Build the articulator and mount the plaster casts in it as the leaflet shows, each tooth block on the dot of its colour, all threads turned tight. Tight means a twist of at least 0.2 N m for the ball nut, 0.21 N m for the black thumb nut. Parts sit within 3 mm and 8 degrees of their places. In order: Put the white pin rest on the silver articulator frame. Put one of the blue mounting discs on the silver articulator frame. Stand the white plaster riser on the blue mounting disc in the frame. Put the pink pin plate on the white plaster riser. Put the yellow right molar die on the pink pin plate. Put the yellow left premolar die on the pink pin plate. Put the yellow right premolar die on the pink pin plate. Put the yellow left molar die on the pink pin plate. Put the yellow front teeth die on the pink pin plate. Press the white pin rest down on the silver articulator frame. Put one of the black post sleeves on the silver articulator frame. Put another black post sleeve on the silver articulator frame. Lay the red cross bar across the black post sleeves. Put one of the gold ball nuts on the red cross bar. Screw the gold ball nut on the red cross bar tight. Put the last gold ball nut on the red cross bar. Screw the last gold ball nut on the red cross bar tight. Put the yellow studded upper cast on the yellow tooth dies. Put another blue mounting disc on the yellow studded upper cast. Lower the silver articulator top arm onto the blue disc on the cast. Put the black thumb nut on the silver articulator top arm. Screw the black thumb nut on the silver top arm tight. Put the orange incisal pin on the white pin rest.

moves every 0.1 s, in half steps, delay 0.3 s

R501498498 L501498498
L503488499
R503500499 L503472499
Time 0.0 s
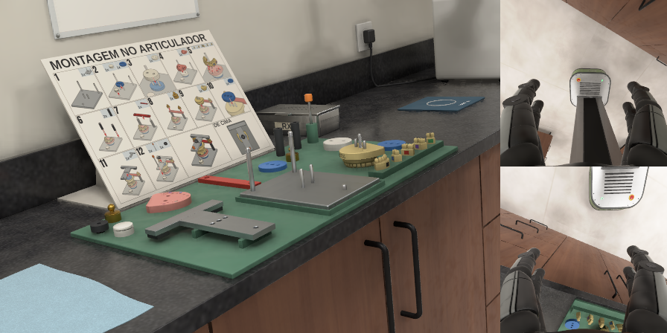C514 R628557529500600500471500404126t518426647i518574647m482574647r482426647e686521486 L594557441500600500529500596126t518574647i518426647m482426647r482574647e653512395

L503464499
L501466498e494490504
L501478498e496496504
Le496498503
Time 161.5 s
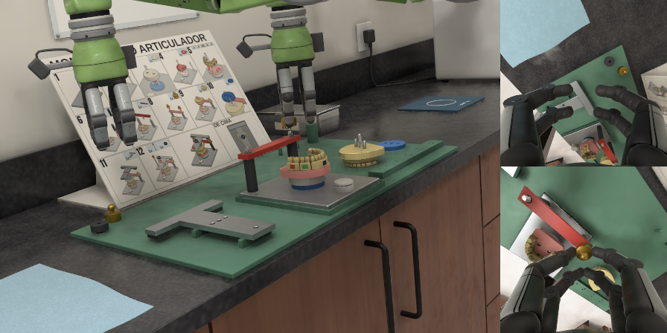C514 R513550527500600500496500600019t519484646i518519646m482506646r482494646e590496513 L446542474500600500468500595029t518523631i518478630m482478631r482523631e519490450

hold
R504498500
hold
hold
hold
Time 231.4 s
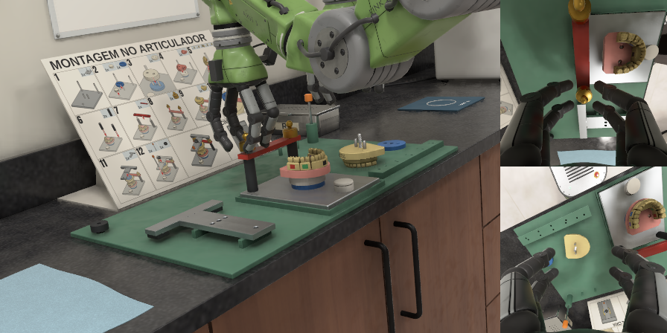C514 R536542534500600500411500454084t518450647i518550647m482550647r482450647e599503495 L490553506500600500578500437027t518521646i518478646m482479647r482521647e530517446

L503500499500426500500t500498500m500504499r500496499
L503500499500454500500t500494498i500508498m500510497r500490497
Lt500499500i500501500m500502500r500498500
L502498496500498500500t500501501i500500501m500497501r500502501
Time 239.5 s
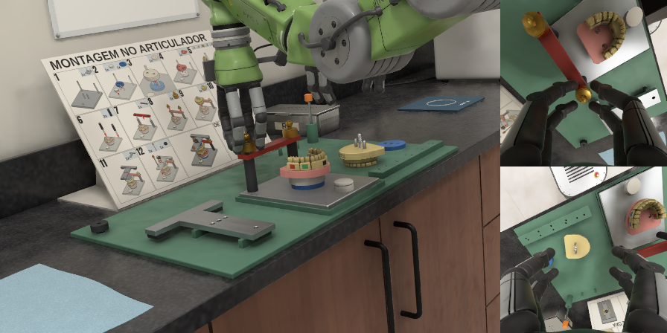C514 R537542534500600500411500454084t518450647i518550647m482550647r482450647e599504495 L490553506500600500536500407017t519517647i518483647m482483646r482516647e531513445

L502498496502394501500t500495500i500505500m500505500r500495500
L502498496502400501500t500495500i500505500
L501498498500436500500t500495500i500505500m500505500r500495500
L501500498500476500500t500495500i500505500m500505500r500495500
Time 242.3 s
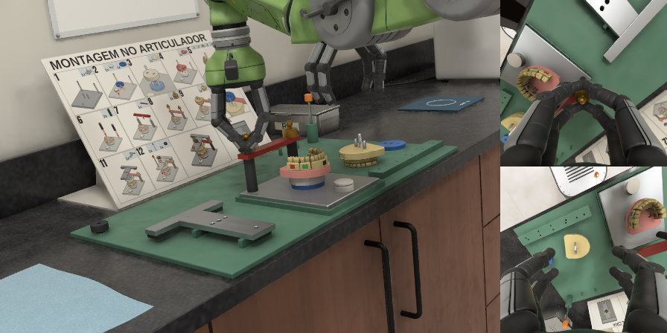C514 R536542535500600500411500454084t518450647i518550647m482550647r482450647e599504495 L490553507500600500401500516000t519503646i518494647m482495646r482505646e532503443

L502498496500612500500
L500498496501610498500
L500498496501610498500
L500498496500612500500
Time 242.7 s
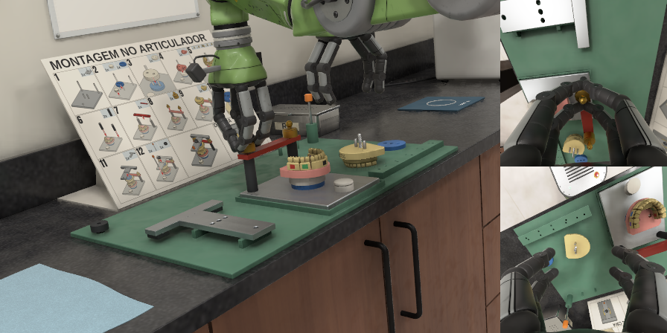C514 R537542535500600500411500454084t518450647i518550647m482550647r482450647e599504495 L491553507500600499453500588000t519503646i518494647m482495645r482505646e533499442

L499498497502612501500
L499498497500612500500m500530480e499496502
L499498497500612500500r500468478
L499500497500610500500e497500501
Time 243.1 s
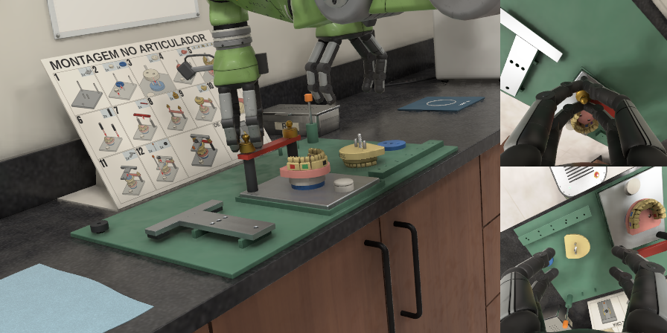C514 R537542534500600500411500454084t518450647i518550647m482550647r482450647e599504495 L491553506500600499531501595000t519503646i518494647m482497645r482503646e533495442

L499500497501604498500t499479487i500533478
L499500497500566500500t499488492i500524485m500520488r500476485
L501500498500526500500t499503498i500505495m500502497r500495495
Lt499514502i500490500m500488502r500509500
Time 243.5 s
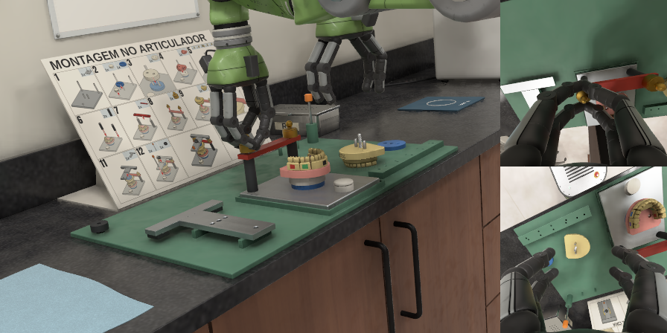C514 R537542535500600500411500454084t518450647i518550647m482550647r482450647e599504495 L491553506500600500586500552000t519501645i518495647m482497645r482505647e533495442

Lt499515503i500488500m500487502r500510500
Lt500514503i500487502
Lt500506501i500494501
Lt500501500
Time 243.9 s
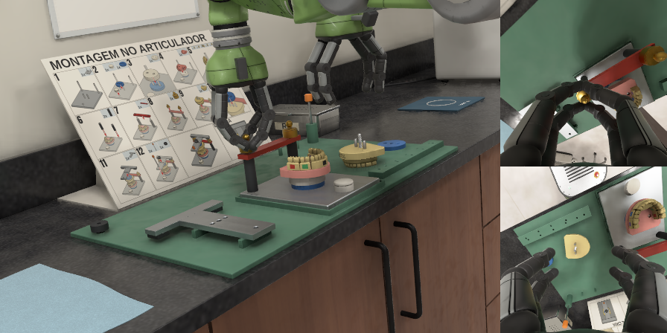C514 R536542534500600500411500454084t518450647i518550647m482550647r482450647e599504495 L490553506500600500597500524000t519505644i518495645m482494644r482508646e533494442

hold
L501500498
hold
hold
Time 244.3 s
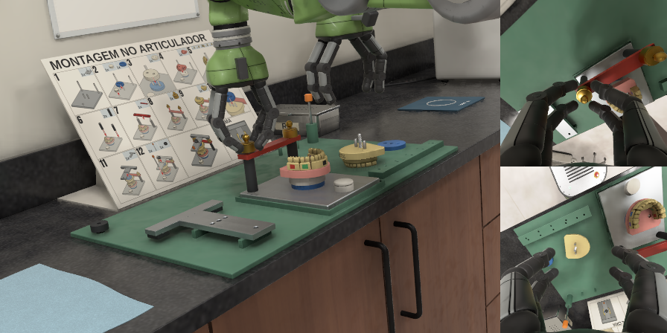C514 R536542534500600500411500454084t518450647i518550647m482550647r482450647e599504495 L490553506500600500597500524017t518517647i518483647m482484647r482517647e533494442

hold
L502498496500456500500
L502498496500410500500
L501500498500390500500
L502500501500392500500
L501498498499390502500
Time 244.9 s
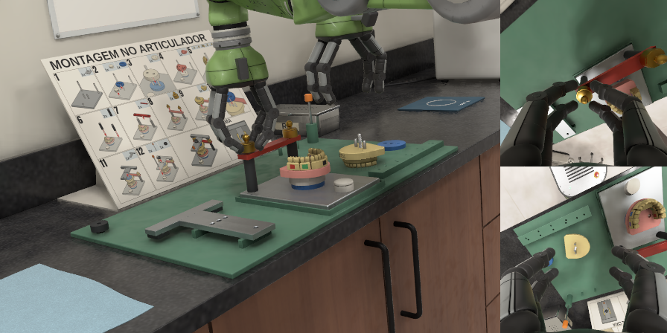C514 R536542534500600500411500454084t518450647i518550647m482550647r482450647e599504495 L490553506500600500590500544017t518517647i518483647m482484647r482517647e533496442

L501498498499390502500
L503498499500390500500
L503498499500390500500
L501498498499390502500
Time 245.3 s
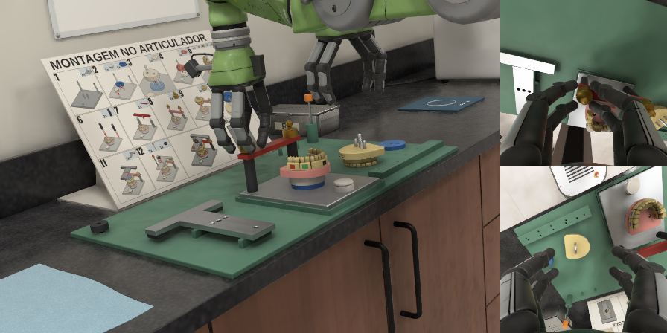C514 R536542534500600500411500454084t518450647i518550647m482550647r482450647e599504495 L490553506500600500531500595017t518517647i518483647m482484647r482517647e532500442

L501500498499390502500
L501500498500390500500
L501500498500390500500
L501498498500392500500
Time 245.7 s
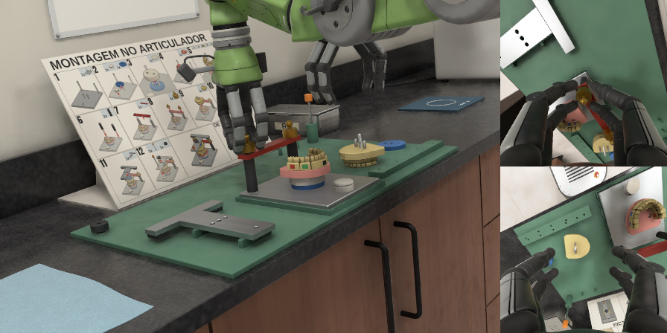C514 R536542534500600500411500454084t518450647i518550647m482550647r482450647e599504495 L490553506500600500453500588017t518517647i518483647m482484647r482517647e532504443

L503498499500392500500
L503498499500390500500
L502500496500390500500
L501500498500390500500
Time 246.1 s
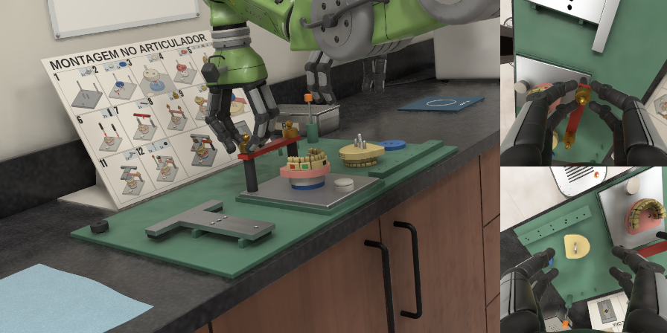C514 R536542534500600500411500454084t518450647i518550647m482550647r482450647e599504495 L490553506500600500404500528017t518517647i518483647m482484647r482517647e532508443

L501498498500390500500
L501498498499390502500
L501498498499392502500e498504504
L503500499500392500500
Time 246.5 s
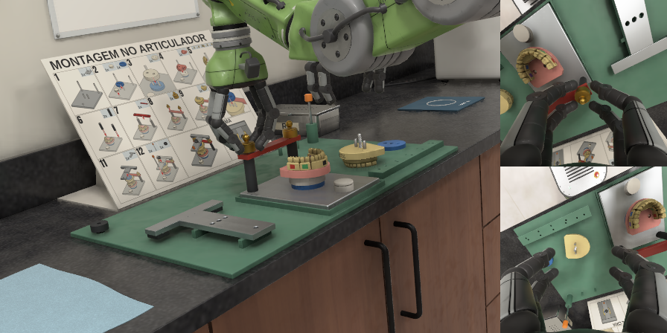C514 R536542534500600500411500454084t518450647i518550647m482550647r482450647e599504495 L490553506500600500409500459017t518517647i518483647m482484647r482517647e531512444

L503498499500390500500e496500503
L501498498500390500500e496498503
L501498498500390500500e496500503
L502500496500392500500e497502501
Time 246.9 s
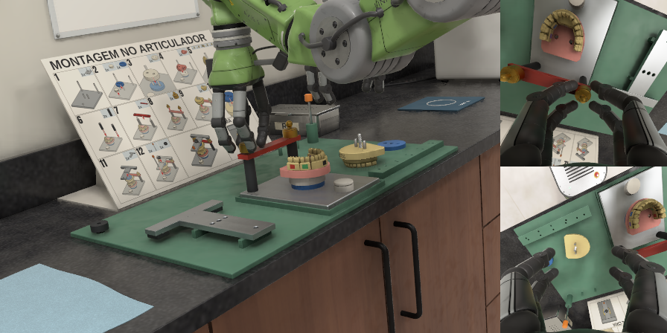C514 R537542534500600500411500454084t518450647i518550647m482550647r482450647e599504495 L491553506500600500475500403017t518517647i518483647m482484647r482517647e531514445

L501498498502390501500e499500502
L501498498502390501500
L501498498500390500500t500497500i500503500m500503500r500497500e497508505
L501498498500392500500t500495500i500505500m500505500r500494500
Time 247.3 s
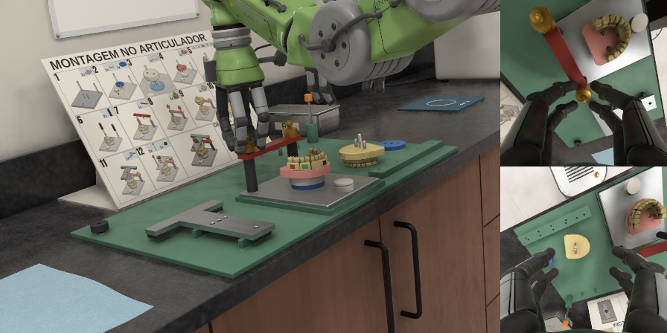C514 R536542534500600500411500454084t518450647i518550647m482550647r482450647e599504495 L490553506500600499552500415017t518517647i518483647m482484647r482517647e531514445

L501500498500398500500t500495500i500506500
L501498498500434500500t500495500i500506500m500505500r500494500
Lt500495500i500506500m500505500r500494500
Lt500495500i500506500m500505500r500494500
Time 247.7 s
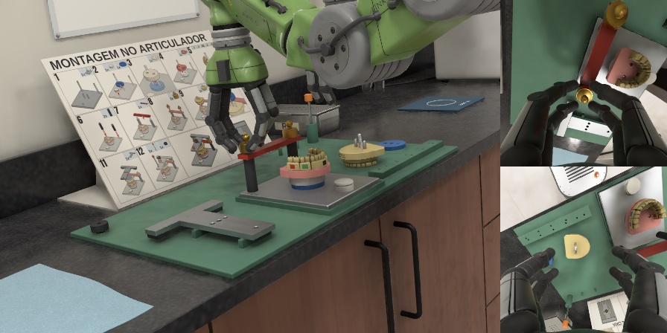C514 R536542534500600500411500454084t518450647i518550647m482550647r482450647e599504495 L490553506500600500598500478011t518513647i518486647m482487647r482513647e530516445

Lt500500499i500506500m500505500r500494500
L501500498499508502500t500495498i500507497m500506498r500493497
L501500498500546500500t500486493i500520489m500519490r500480489
L502498496500588500500t500477488i500530480m500530481r500469480
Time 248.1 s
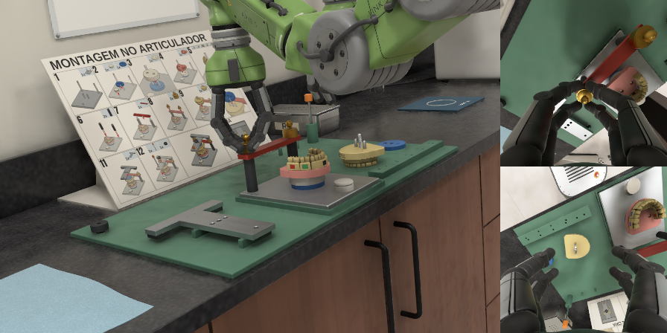C514 R536542534500600500411500454084t518450647i518550647m482550647r482450647e599504495 L490553506500600500600500497001t518509647i518492647m482491647r482508647e530517446

L502498496500610500500t500476486i500532478m500533478r500467477
L502498496500614500500m500530480
L502498496501614498500
L500498496501612498500
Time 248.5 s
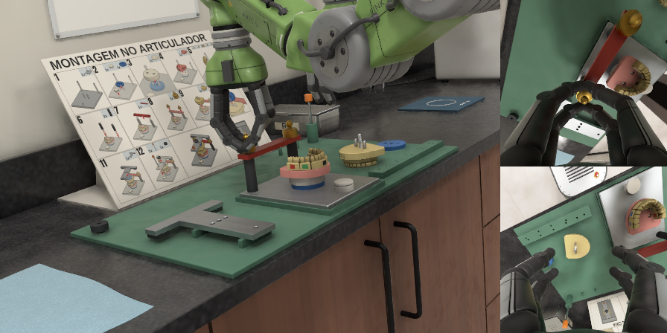C514 R536542535500600500411500454084t518450647i518550647m482550647r482450647e599504495 L491553506500600500590500456000t519504645i518498645m482496645r482503645e531515445

L499498497500612500500r500470479
L501498498502614501500
L499498497500614500500
L500498496500614500500
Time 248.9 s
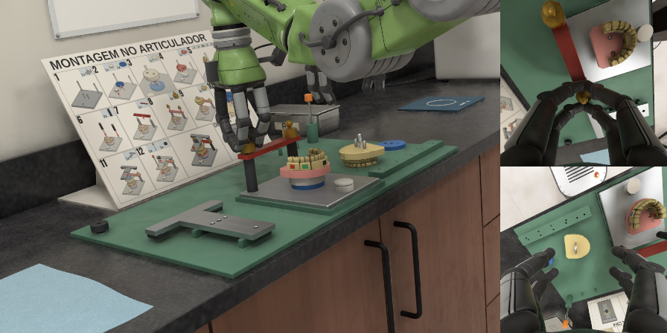C514 R537542534500600500411500454084t518450647i518550647m482550647r482450647e599504495 L491553506500600500529500404000t519505645i518496645m482496645r482503645e531512444

L499498497500614500500
L499498497500614500500
L499498497500612500500
L501498498500612500500m500528481
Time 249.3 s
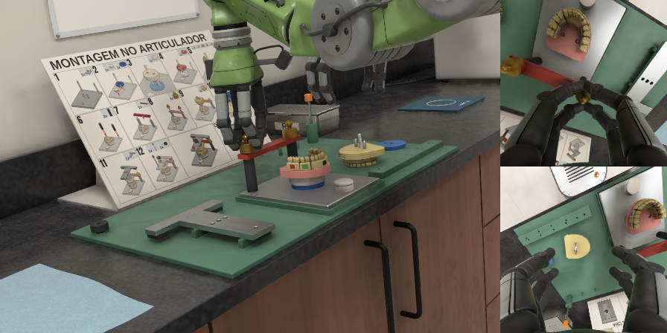C514 R537542534500600500411500454084t518450647i518550647m482550647r482450647e599504495 L491553506500600500458500409000t519504645i518496646m482497645r482504645e532509444

L501500498500614500500
L502500496500614500500r500468478
L500498496500614500500
L499498497501614498500
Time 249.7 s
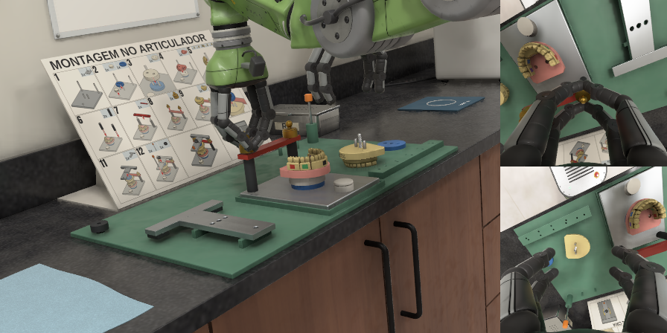C514 R537542534500600500411500454084t518450647i518550647m482550647r482450647e599504495 L491553507500600499402500480000t519504645i518495646m482498644r482504646e532505443

L499500497501612498500
L500500496502614501500
L500498496502614501500
L499498497500614500500
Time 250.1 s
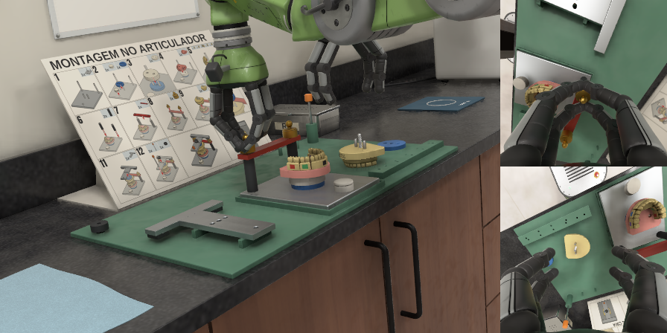C514 R537542535500600500411500454084t518450647i518550647m482550647r482450647e599504495 L491553507500600500419501558000t519504645i518495646m482498644r482505646e532501443

L499500497500614500500
L499500497500614500500
L499498497500614500500r500465476
L501498498500614500500e500494500
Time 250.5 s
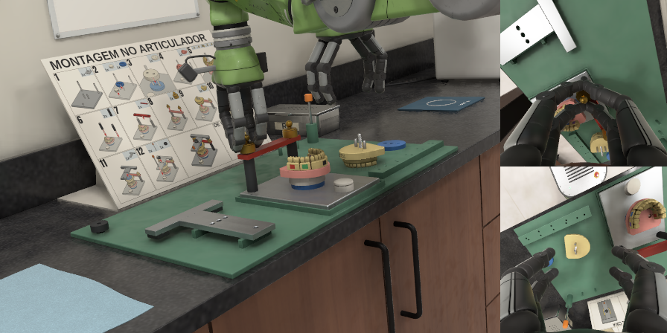C514 R537542534500600500411500454084t518450647i518550647m482550647r482450647e599504495 L491553506500600500488500599000t519504645i518495646m482499644r482506647e533497442

L501498498502614501500
L501498498501614498500e497500501
L501498498501614498500
L501500498500606500500t499480488i500532478m500526483r500465476
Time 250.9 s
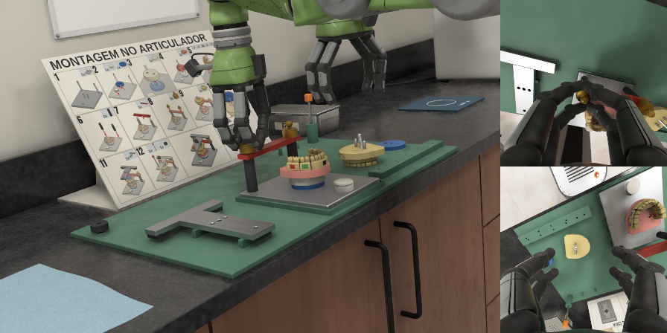C514 R537542534500600500411500454084t518450647i518550647m482550647r482450647e599504495 L491553506500600499565501576000t519504645i518495646m482499643r482507647e533495442

L501500498500568500500t499487492i500523485m500517489r500474483
Lt499501499i500505496m500500499r500493495
Lt500511502i500491500m500486503r500507499
Lt500511502i500489501m500485504r500509500
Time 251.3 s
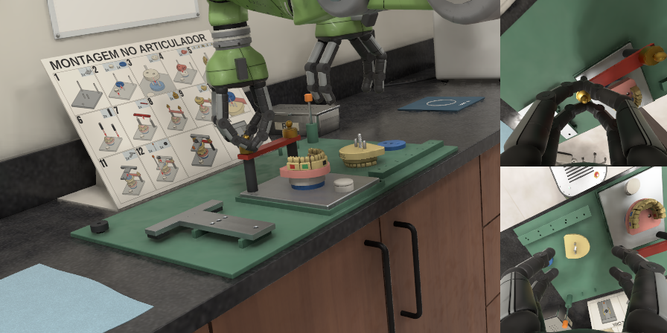C514 R536542534500600500411500454084t518450647i518550647m482550647r482450647e599504495 L490553506500600500600500509000t519504645i518495646m482499643r482507647e533494442

Lt500509502m500488503r500508500
Lt500505500
Lt500502500
hold
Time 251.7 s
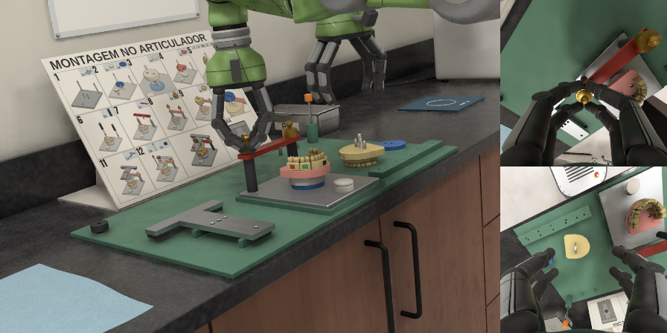C514 R536542534500600500411500454084t518450647i518550647m482550647r482450647e599504495 L490553506500600500600500504007t519512646i518489646m482490645r482511646e533494442

hold
L501498498500454500500
L501498498500408500500
L502500496499388502500
L502500496499386502500
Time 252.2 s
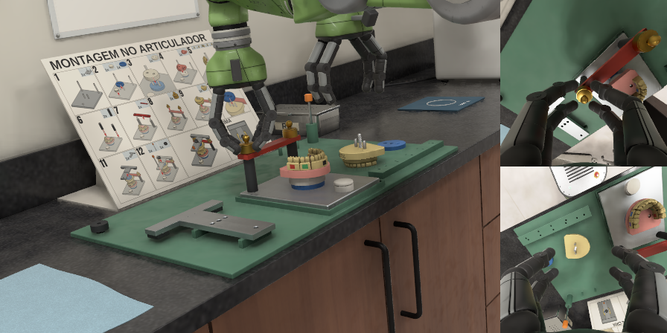C514 R536542534500600500411500454084t518450647i518550647m482550647r482450647e599504495 L490553506500600500600500507017t519517647i518484647m482484647r482516646e533494442

L503500499500388500500
L501498498502388501500
L501498498499386502500
L501500498499386502500
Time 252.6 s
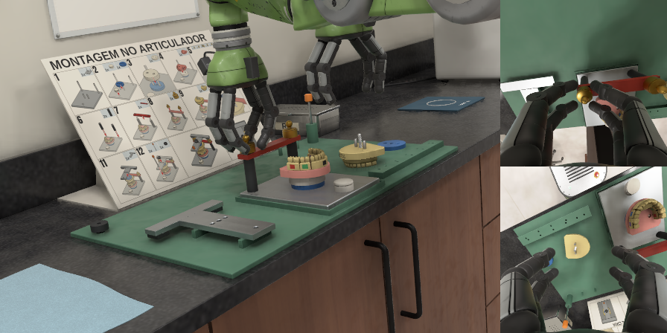C514 R536542534500600500411500454084t518450647i518550647m482550647r482450647e599504495 L490553506500600499564500577017t519517647i518484647m482484647r482516646e533499442

L503498499500386500500
L503500499500386500500
L501498498500386500500
L501498498500386500500
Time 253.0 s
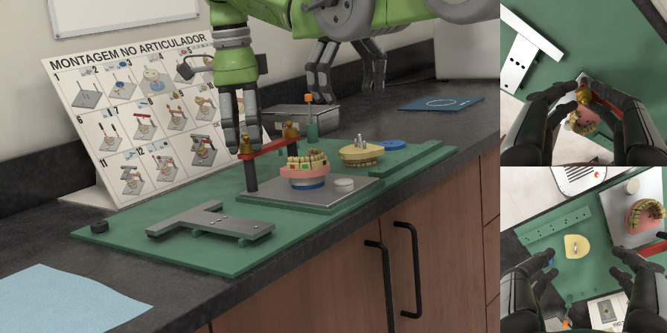C514 R536542534500600500411500454084t518450647i518550647m482550647r482450647e599504495 L490553506500600500487500599017t519517647i518484647m482484647r482516646e532503442

L501498498500386500500
L503500499500386500500
L501500498499388502500
L501500498499388502500
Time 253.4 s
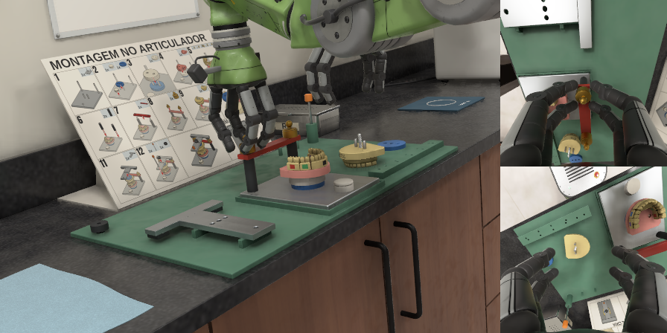C514 R536542534500600500411500454084t518450647i518550647m482550647r482450647e599504495 L490553506500600500418500557017t519517647i518484647m482484647r482516646e532507443

L501498498500386500500
L503498499500386500500
L501500498500386500500
L501498498500386500500e496506503
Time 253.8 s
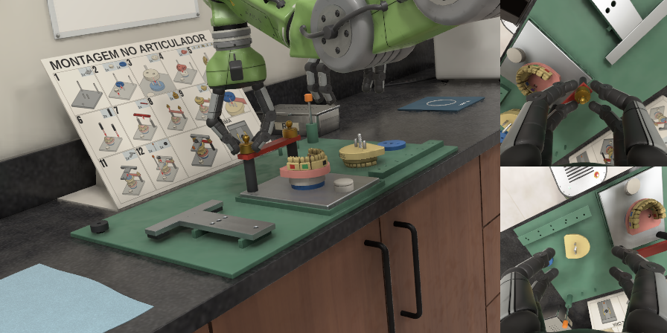C514 R536542534500600500411500454084t518450647i518550647m482550647r482450647e599504495 L490553506499600500403499478017t519517647i518484647m482484647r482516646e531512444

L501498498500386500500
L503498499500388500500e498500504
L503500499500388500500e499498502
L502500496500386500500e500496500
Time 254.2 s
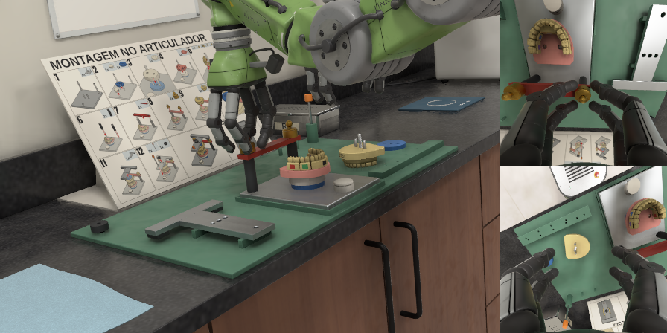C514 R536542534500600500411500454084t518450647i518550647m482550647r482450647e599504495 L490553506500600500451500413017t519517647i518484647m482484647r482516646e531514445

L502500496500386500500
L501498498500386500500
L501498498500386500500
L501498498501386503500t500497500i500503500m500503500r500498500
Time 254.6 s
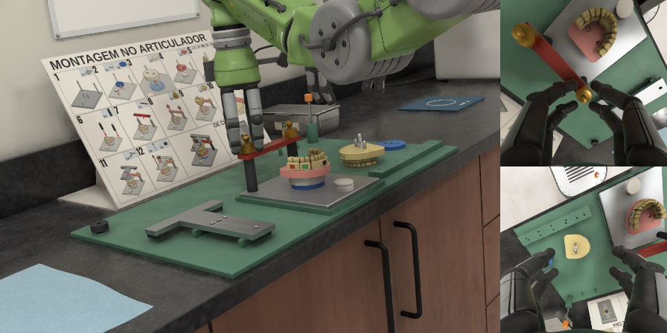C514 R537542534500600500411500454084t518450647i518550647m482550647r482450647e599504495 L491553506500600500521499402017t519517647i518484647m482484647r482516646e531513445

L501498498499386502500t500495500i500505500m500505500r500495500
L503498499500394500500t500495500m500505500
L501498498500432500500t500495500i500505500m500505500r500495500
Lt500495500i500505500m500505500r500495500
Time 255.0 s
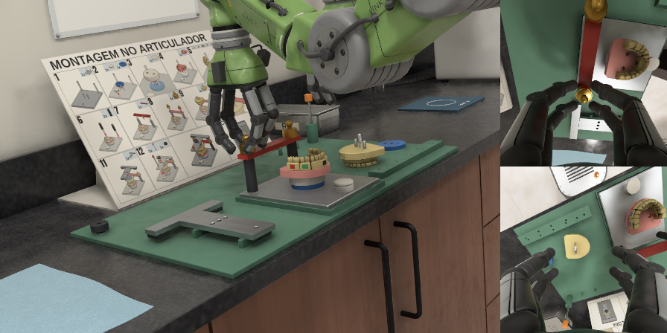C514 R536542534500600500411500454084t518450647i518550647m482550647r482450647e599504495 L490553506500600500591500459015t519516647i518485647m482485647r482516646e530518446

Lt500495500i500505500m500505500r500495500e503486495
Lt500495500i500505500m500506500r500495500e503488495
Lt500495500i500505500r500494500
Lt500491496i500512494m500512494r500487494
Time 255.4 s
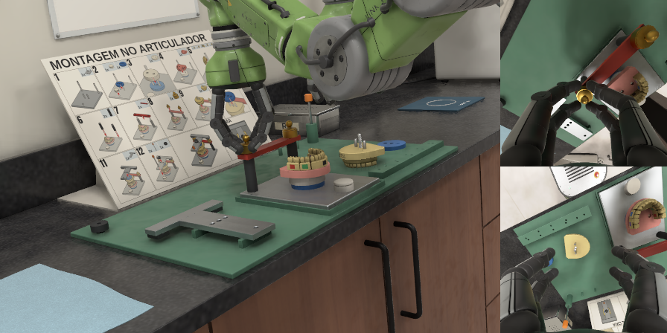C514 R536542534500600500411500454084t518450647i518550647m482550647r482450647e599504495 L490553506500600499600500498003t519510647i518491647m482491647r482510647e530518446

L501498498500508500500t500481490i500526485m500526485r500473485
L501498498500546500500t499475484i500535476m500535476r500465476
L504498497500588500500
L504498497502610501500
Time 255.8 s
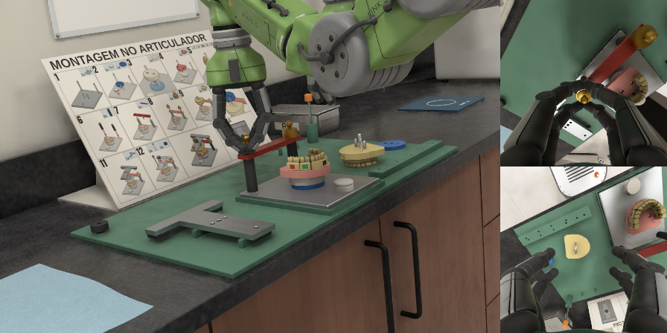C514 R537542534500600500411500454084t518450647i518550647m482550647r482450647e599504495 L490553506500600499600500498000t519506647i518493647m482494647r482507647e530517446

L504498497501614498500
L502498496501614498500m500532478
L502498496500614500500r500469479
L499498497500614500500
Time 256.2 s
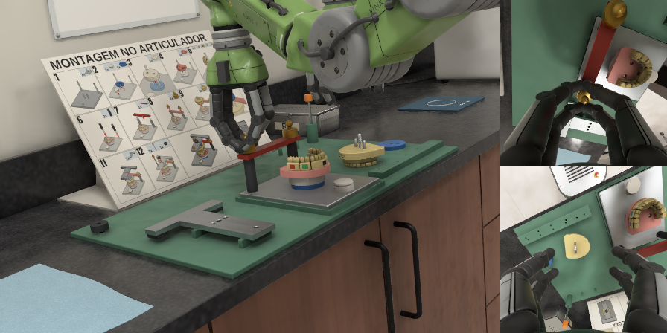C514 R536542535500600500411500454084t518450647i518550647m482550647r482450647e599504495 L490553507500600500579500439000t519504646i518494646m482497645r482504646e531515445

L499498497500614500500t500479487
L499498497500614500500
L499498497500614500500
L499500497500614500500t499479487r500467477
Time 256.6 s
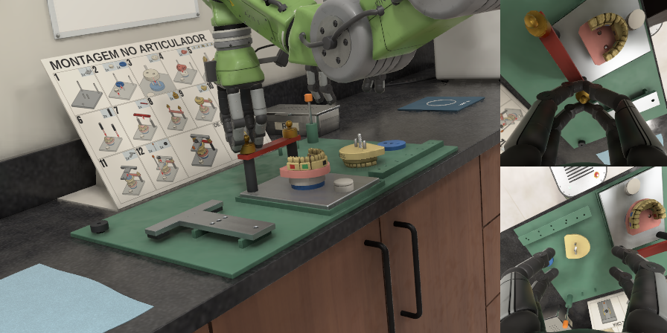C514 R537542534500600500411500454084t518450647i518550647m482550647r482450647e599504495 L491553506500600500509500400000t519502645i518496646m482498645r482504646e531512444

L499500497500614500500i500534477
L501500498500614500500
L501500498500614500500
L501500498501614498500
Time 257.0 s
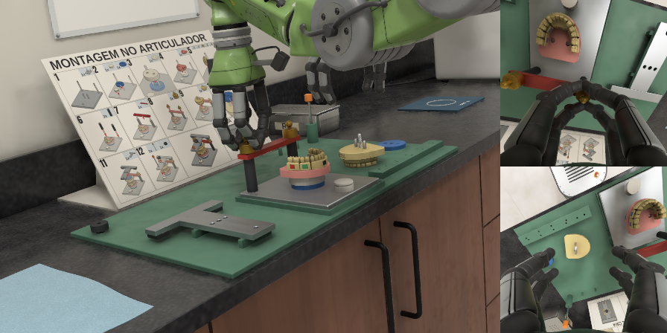C514 R537542534500600500411500454084t518450647i518550647m482550647r482450647e599504495 L491553506500600500440500420000t519502645i518494646m482498645r482504646e532509444

L499498497500614500500
L502498496500614500500
L502498496500614500500i500536476
L502500496501614498500m500529480
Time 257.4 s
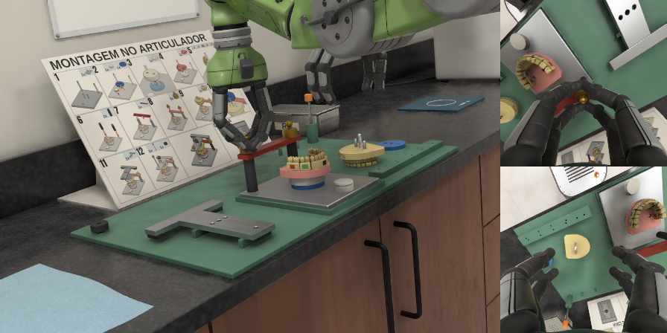C514 R537542534500600500411500454084t518450647i518550647m482550647r482450647e599504495 L491553506500600500400500490000t519502645i518493647m482498645r482506647e532506443

L502500496501614498500
L503500495500614500500
L503500495502616501500r500464476
L500500496500614500500
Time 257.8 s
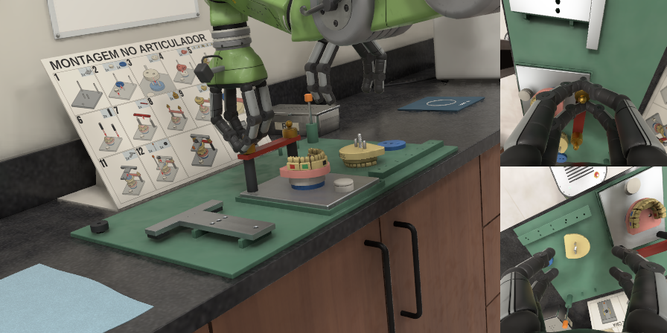C514 R536542535500600500411500454084t518450647i518550647m482550647r482450647e599504495 L490553507500600500426500567000t519502645i518493647m482499644r482507647e532502443

L500500496500614500500
L500500496500614500500
L500500496501614498500
L499500497500614500500e497496501
